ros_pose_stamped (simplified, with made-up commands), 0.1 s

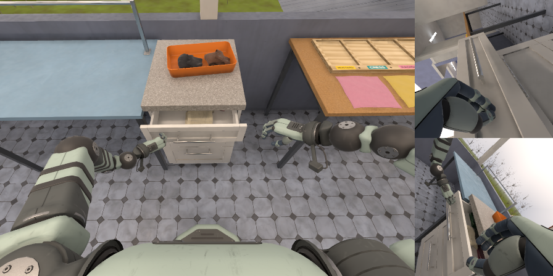R 420 -202 1001, 18 23 -96, 59 75 29, 22, tips 13 23 104, 17 57 105, 3 57 105, -10 57 102. L 575 220 764, 85 0 -52, -13 97 -22, 0, tips 12 -37 103, 18 -45 106, 3 -41 105, -10 -39 101. Base. Head 0 57. Camera 123 -1 1475, 54 0 -84, 0 -100 0
right_pose: {position: {x: 0.4197, y: -0.2021, z: 1.0006}, orientation: {x: 0.324, y: 0.934, z: 0.141, w: 0.046}}
right_gripper: {position: 0.0217}
right_thumb: {thumb_x: 0.0129, thumb_y: 0.0225, thumb_z: 0.1041}
right_index: {index_x: 0.0175, index_y: 0.0568, index_z: 0.1050}
right_middle: {middle_x: 0.0034, middle_y: 0.0568, middle_z: 0.1048}
right_ring: {ring_x: -0.0101, ring_y: 0.0570, ring_z: 0.1021}
left_pose: {position: {x: 0.5749, y: 0.2203, z: 0.7639}, orientation: {x: -0.111, y: 0.866, z: -0.064, w: 0.484}}
left_gripper: {position: 0.0000}
left_thumb: {thumb_x: 0.0124, thumb_y: -0.0372, thumb_z: 0.1026}
left_index: {index_x: 0.0179, index_y: -0.0446, index_z: 0.1056}
left_middle: {middle_x: 0.0032, middle_y: -0.0406, middle_z: 0.1045}
left_ring: {ring_x: -0.0097, ring_y: -0.0395, ring_z: 0.1007}
base: {forward: 0.0000, left: 0.0000, turn_left: 0.000}
head: {pan: 0.000, tilt: 1.000}

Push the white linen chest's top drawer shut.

right_pose: {position: {x: 0.4198, y: -0.2022, z: 1.0005}, orientation: {x: 0.324, y: 0.934, z: 0.142, w: 0.046}}
right_gripper: {position: 0.0220}
right_thumb: {thumb_x: 0.0130, thumb_y: 0.0223, thumb_z: 0.1041}
right_index: {index_x: 0.0174, index_y: 0.0569, index_z: 0.1050}
right_middle: {middle_x: 0.0034, middle_y: 0.0569, middle_z: 0.1047}
left_pose: {position: {x: 0.5861, y: 0.2210, z: 0.7644}, orientation: {x: -0.116, y: 0.859, z: -0.067, w: 0.495}}
left_gripper: {position: 0.0005}
left_thumb: {thumb_x: 0.0116, thumb_y: -0.0382, thumb_z: 0.1029}
left_index: {index_x: 0.0183, index_y: -0.0431, index_z: 0.1054}
left_middle: {middle_x: 0.0032, middle_y: -0.0410, middle_z: 0.1047}
left_ring: {ring_x: -0.0102, ring_y: -0.0422, ring_z: 0.1022}
base: {forward: -0.0001, left: 0.0000, turn_left: 0.000}
